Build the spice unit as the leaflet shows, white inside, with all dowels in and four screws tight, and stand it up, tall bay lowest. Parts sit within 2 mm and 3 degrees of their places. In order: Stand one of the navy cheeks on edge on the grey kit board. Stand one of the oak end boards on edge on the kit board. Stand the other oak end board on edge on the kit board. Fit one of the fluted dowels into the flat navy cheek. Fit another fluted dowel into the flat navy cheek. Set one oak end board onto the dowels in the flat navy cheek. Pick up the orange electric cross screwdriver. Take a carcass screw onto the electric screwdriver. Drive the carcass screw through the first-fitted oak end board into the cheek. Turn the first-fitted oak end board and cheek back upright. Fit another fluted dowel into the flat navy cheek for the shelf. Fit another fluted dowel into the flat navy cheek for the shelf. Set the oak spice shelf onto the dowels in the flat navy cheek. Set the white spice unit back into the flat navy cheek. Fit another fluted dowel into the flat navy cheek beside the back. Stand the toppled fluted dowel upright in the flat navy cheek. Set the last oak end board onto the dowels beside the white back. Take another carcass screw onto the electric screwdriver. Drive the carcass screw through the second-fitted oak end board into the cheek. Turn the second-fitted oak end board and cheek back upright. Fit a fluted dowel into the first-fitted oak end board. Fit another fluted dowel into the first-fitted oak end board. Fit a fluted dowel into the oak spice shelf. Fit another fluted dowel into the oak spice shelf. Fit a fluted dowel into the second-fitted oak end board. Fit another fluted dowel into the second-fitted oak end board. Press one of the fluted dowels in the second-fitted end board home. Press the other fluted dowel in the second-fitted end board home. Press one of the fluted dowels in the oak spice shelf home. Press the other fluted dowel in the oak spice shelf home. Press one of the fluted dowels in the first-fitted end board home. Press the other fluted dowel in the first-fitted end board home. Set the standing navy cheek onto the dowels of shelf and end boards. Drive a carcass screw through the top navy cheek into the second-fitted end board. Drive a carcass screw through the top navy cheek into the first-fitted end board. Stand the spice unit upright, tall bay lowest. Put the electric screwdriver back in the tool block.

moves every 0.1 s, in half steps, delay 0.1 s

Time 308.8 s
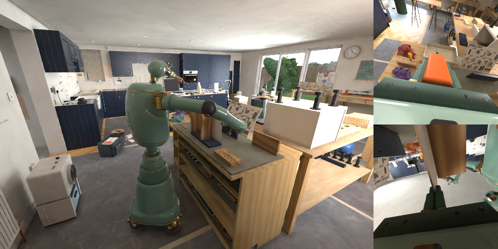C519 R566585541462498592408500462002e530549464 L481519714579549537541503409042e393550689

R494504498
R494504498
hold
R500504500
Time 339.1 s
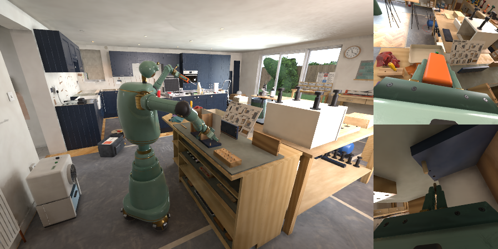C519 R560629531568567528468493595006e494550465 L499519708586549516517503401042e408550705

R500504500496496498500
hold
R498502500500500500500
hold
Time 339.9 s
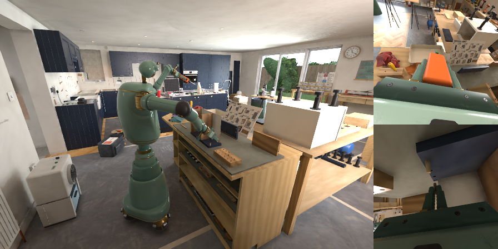C519 R560629532569567528462501593006e495550465 L499519708586549516517502401042e408549705

R496514500
R496514500
R498512500
R498508500
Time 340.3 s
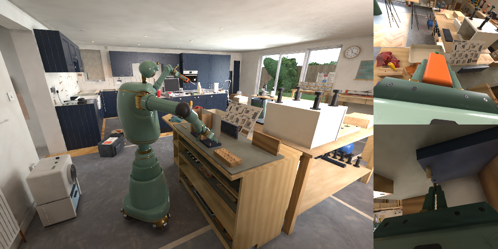C519 R560632532569567527462501593006e495552466 L499519708586549516517502401042e408550705

hold
hold
R498506500
R498510500
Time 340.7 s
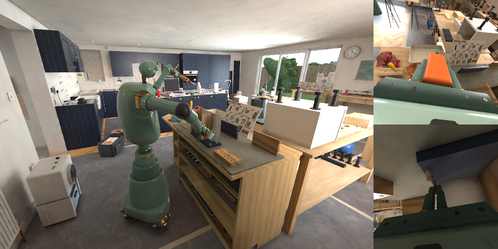C519 R560632532569567528462501593006e495553466 L499519708586549516517502401042e408549705

R500512500
R500512500
R500514500
R498516498
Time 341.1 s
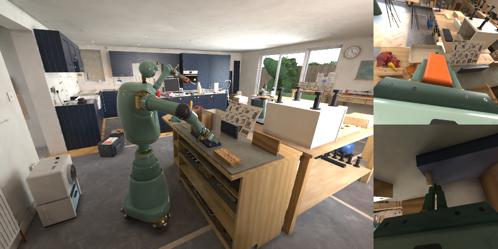C519 R560634532569567528462501593006e495554466 L499519708586549516517502401042e408549705

R496516498
R498516498
hold
R500510500
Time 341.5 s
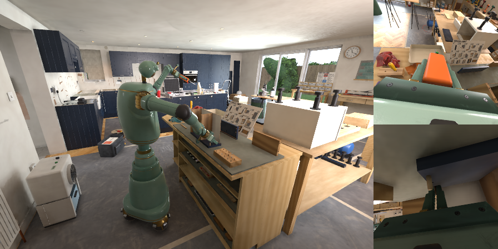C519 R560636532569567528462501593006e495555466 L499519707586549516517502401042e408549705

hold
hold
R500502500500500500500
hold
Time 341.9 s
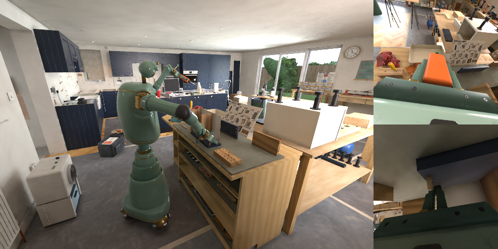C519 R559636532569567528463501593006e495555466 L499519707586549516517502401042e408550705

hold
hold
R500502500
hold
hold
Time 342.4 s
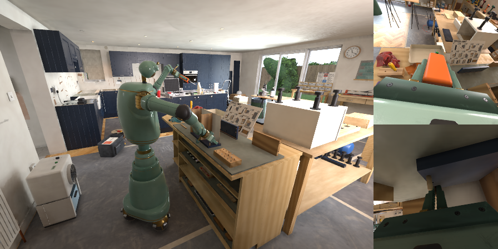C519 R559636532569567528463500593006e495555466 L499519708586549516517503401042e408550705

hold
hold
hold
hold
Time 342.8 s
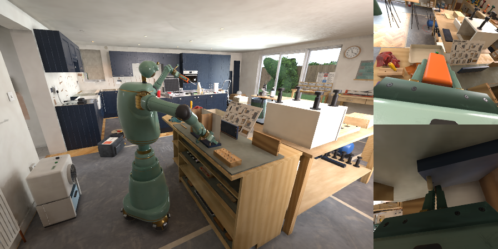C519 R559636532569567528463501593006e495555466 L499519708586549516517503401042e408549705

hold
R500502500500500500516
hold
hold
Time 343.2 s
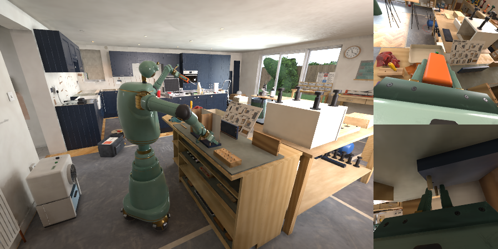C519 R559636532569567528463500593022e495555466 L499519708586549516517503401042e408549705

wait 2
R498496498
R498488498
R490470495
R483456491
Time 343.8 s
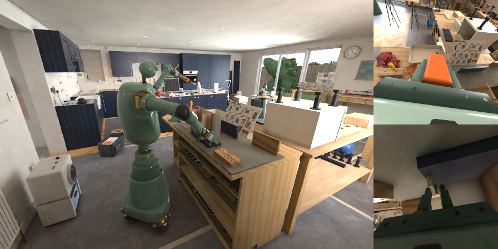C519 R559634532569567528462501593022e495554466 L499519708586549516517502401042e408550705

R481456491
R482464493
R490480497
Re496502496
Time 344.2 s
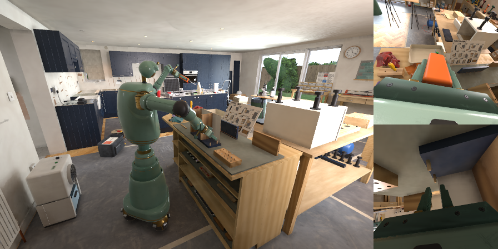C519 R556624530569567528463500593022e492548461 L499519707586549516517502401042e408550705

hold
hold
R499500482504512504524
R499496462509528509500
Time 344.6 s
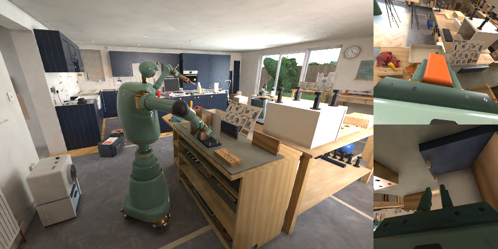C519 R555624530569567528463500593022e491548460 L499519708586549516517503401042e408549705

R499492434517548513500
R496488412523564518500
R495486397529576522500
R496486393528582524500
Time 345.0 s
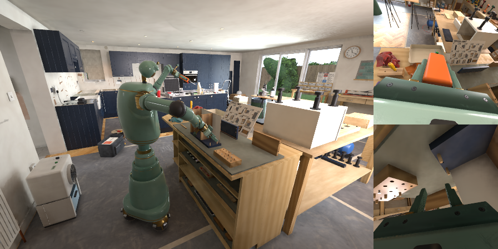C519 R555621517569571512496487599046e486548455 L499519708586549516517502401042e408549705

R492486391528584524500
R492486393530584524500
R489486395530582524500e479480482
R490486393528584526500
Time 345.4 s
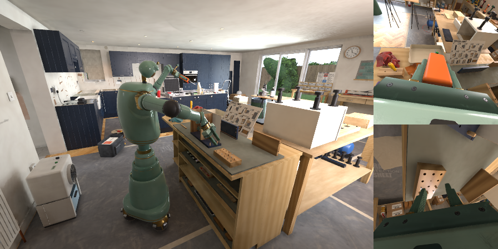C519 R554618497558581493550472582046e480545448 L499519708586549516517502401042e408549705

R489484395528584526500
R487484397530584526500
R487484401530582524500
R489484403528582524500
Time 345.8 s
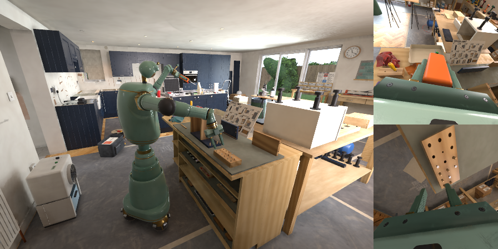C519 R551614471530594484594474521046e475542445 L499519708586549516517502401042e408550705

R491484407526580524500
R492484417525574522500
R494488439519554515500
R495494458513536511500
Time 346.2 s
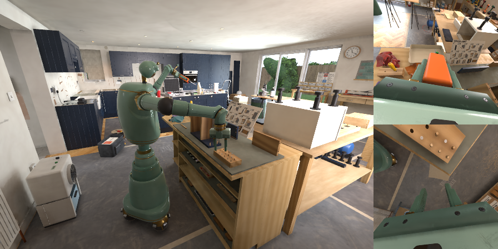C519 R549610453508599492593490466046e475541445 L499519707586549516517502401042e408550705

R497498480506518506500
hold
hold
R498504498
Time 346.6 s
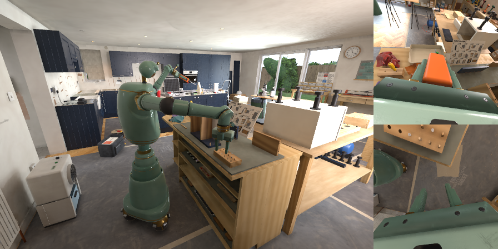C519 R548608446499600500583500444046e477541446 L499519707586549516517503401042e408550705

hold
B500498503
B499493507
B498489512
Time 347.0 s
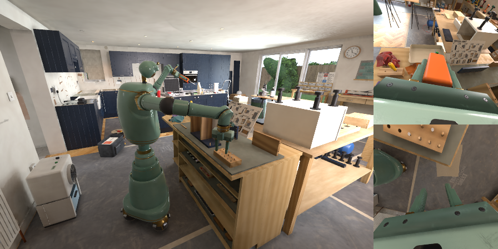C519 R548608446500600500583500445046e477541446 L499519708585549516517502402042e408550705

B497484517
B497480522
B497476527
B496471532
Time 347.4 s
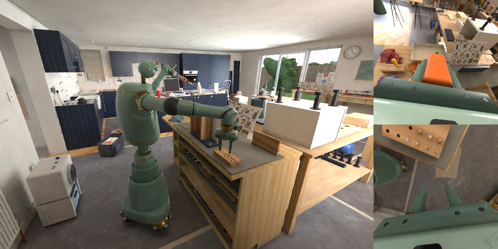C519 R554608447500600500586500449046e483541443 L492519705585549520522502403042e401550698

B495467536
B495463541
B495461543
B494457548
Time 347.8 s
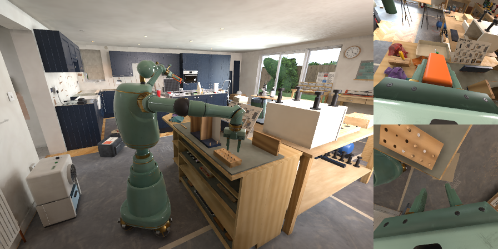C519 R567608449500600499591500458046e497541438 L477519700582549529532502405042e387550683

B494455549
B494451553
B494449556
B493449557
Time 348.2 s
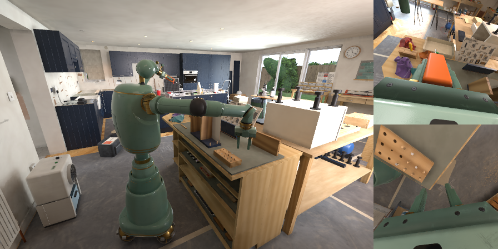C519 R584608456500600499596500473046e517541434 L457519690577549542546502411042e371550659

B493447558
B494446558
B494446560
B493445561
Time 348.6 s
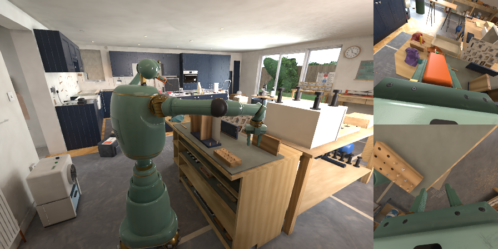C519 R603608466500600499600500490046e540541432 L437519674568549554561502421042e358550629

B493446559
B494448557
B494449556
B494449556
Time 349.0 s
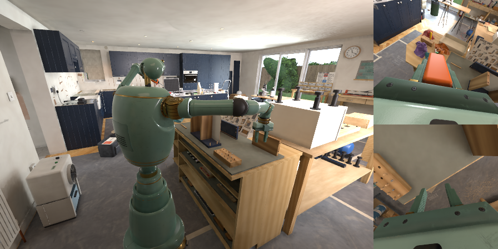C519 R620608479500600499600500508046e564541436 L419519654557549566575503433042e349550595

B494452553
B494453551
B494456547
B495460544
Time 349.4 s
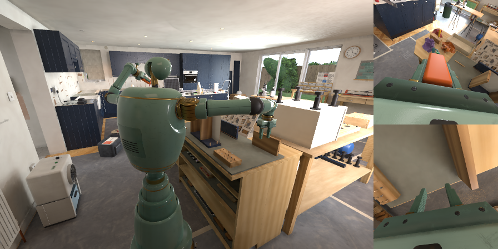C519 R633608494500600499597500524046e585541442 L407519634546549574584503446042e347550565

B495464540
B495467536
B496471532
B497475528
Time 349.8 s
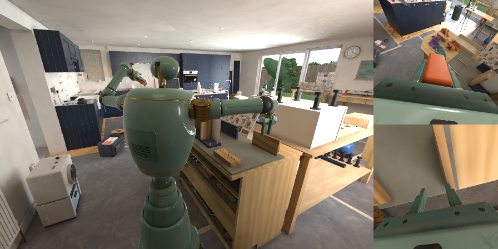C519 R641608507500600499593500536046e600541449 L399519617536549579590503457042e349550541

B497479523
B497484517
B498489512
B499494507
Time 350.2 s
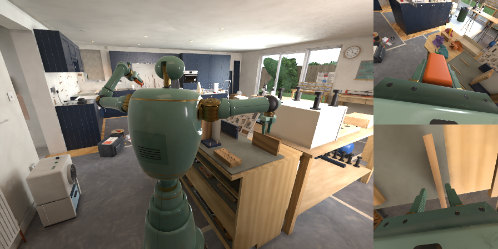C519 R646608515500600499590500543046e609541454 L396519607530549582593503464042e351550528

hold
hold
hold
hold
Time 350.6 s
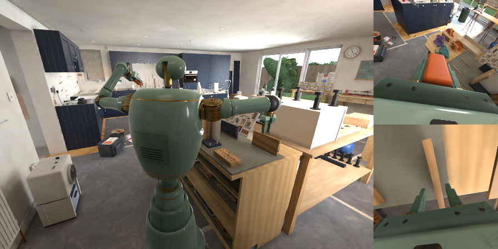C519 R646608516500600499590500544046e610541455 L395519606529549582594502465042e352550526

R502514498
R504530498500502500500
R506554498
R506576498500502500500
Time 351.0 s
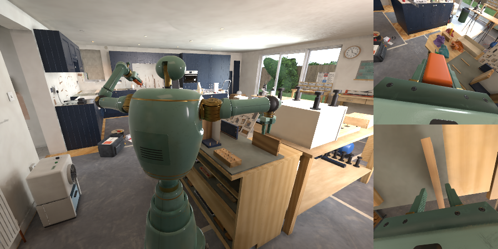C519 R646611516500600499590500543046e610542455 L395519606529549582594502465042e352550526

R504584498
R502580498502500500500
R500558498
R498534498
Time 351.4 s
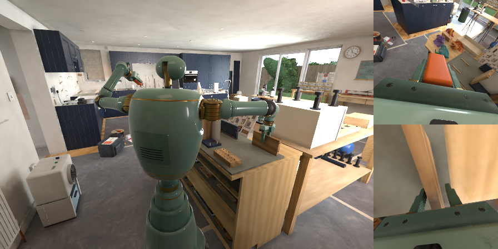C519 R647627516500600499590501543046e609549459 L396519606529549582594503465042e352550526

R500516498
hold
R500504500
R500504500500500500460
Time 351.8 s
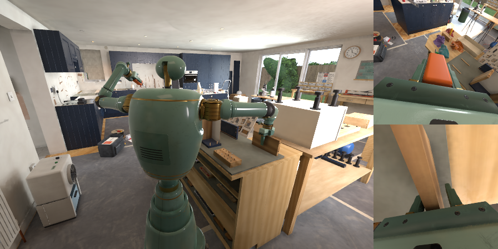C519 R647631516500600500590500543046e609551460 L396519606529549582594503465042e352550526

R500504498500500500460
R498502498500500500460
R500502498500500500482
hold
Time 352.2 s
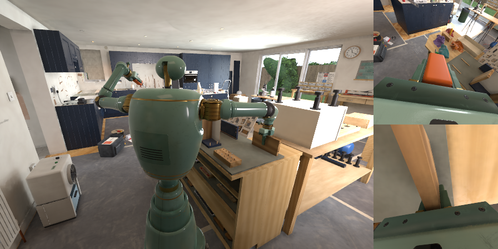C519 R647632516500600500590500543017e609551460 L396519606529549582594503465042e352550526

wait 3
R498502500
R498502502
hold
hold
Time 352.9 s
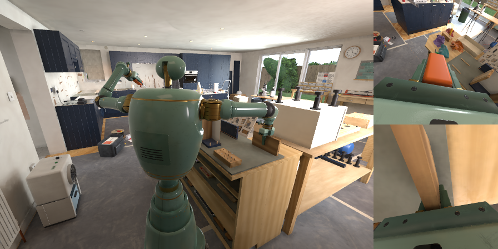C519 R647632516500600500590500543018e609551460 L396519606529549582594503465042e352550526

hold
hold
hold
R500488498
R500472500
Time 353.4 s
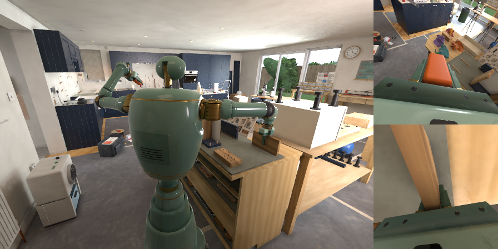C519 R647632516500600500590500543018e609551460 L396519606529549582594503465042e352550526

R494448506500496496500e503470486
R485428511501490490500
R472416522501482480500
R462412533500476472500
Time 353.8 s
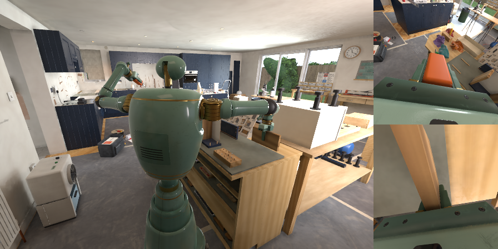C519 R646621517504600500589497546018e610545457 L396519606529549582594503465042e352549526

R455408541500472468500
R453410545500470468500
R451408547500468466500
R448406548501466464500e491458515
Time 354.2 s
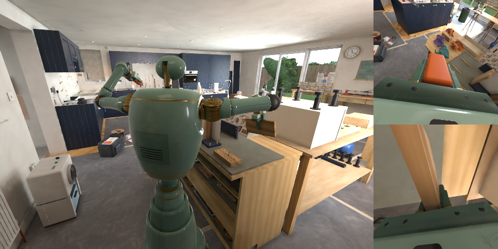C519 R637601526526597503575478563018e610539453 L396519606529549582594503465042e352549526

R449406546503466464500
R449404546501466464500
R448404548500468466500
R448406548500468466500
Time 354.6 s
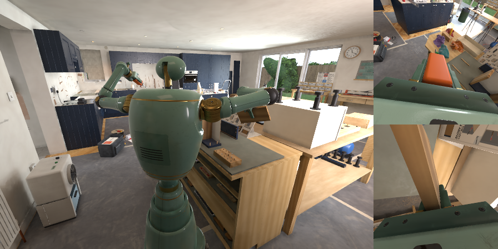C519 R626580536549586514548460578018e608530457 L396519606529549582594502465042e352550526

R448406548503468464500
R446406548503468464500
R442416552501466464500
R436430556501462460500
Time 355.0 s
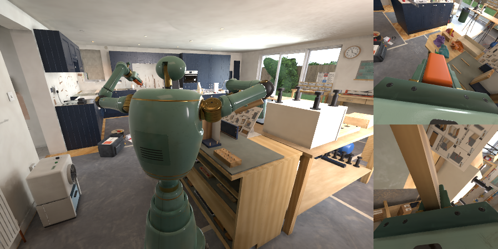C519 R615559548565571528515451586018e604522464 L396519606529549582594503465042e352550526

R427454563501458454500e477478542
R419472572504452448500e477488548
R412488576504450446500e476500552
R406494578502448446500
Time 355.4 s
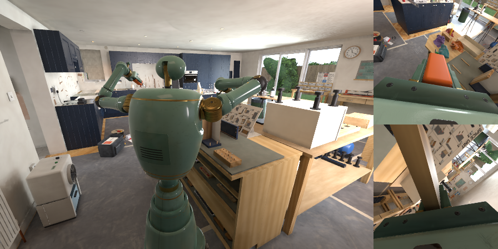C519 R599548562573546551471453584018e599517474 L395519606529549582594503465042e351549525

R404496577502448446500
R402496577502448444500
R403498573502448446500e471504544
R411498566502452450500e471498536
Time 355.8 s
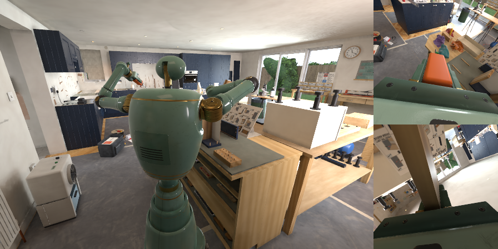C519 R581546578564520575431471566018e593519486 L396519606529549582594503465042e351549526

R434500549501464462500e478494525
R458502529500476476500
R481502513501488488500 L500500496
R496502502
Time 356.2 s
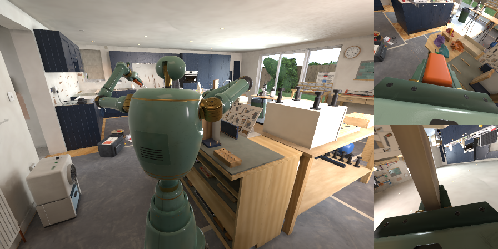C519 R563545591540501592408499540018e588518492 L395519606529549582594502465042e351549525

R502504498
hold
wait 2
R502502496
hold
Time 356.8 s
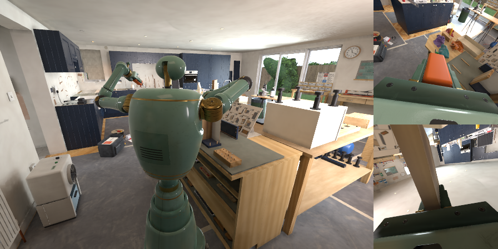C519 R562545592538500592408500538018e588518493 L395519606529549582594502465042e351549525

hold
hold
B500501498
B498505493
B497510485
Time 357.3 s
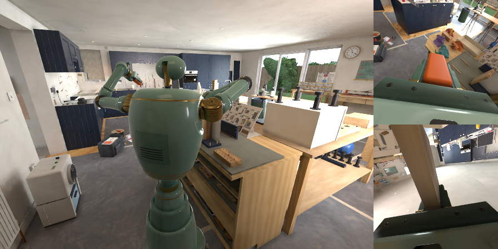C519 R563545592539500592408500539018e588518492 L396519606529549582594503465042e351549526

B496516477
B494521470
B492526463
B492530456
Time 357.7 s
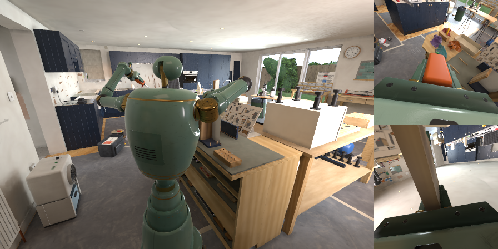C519 R565545586545500589411500545018e583518485 L399519611535549580591503459042e350549534

B491534450
B490538446
B489542441
B489543439
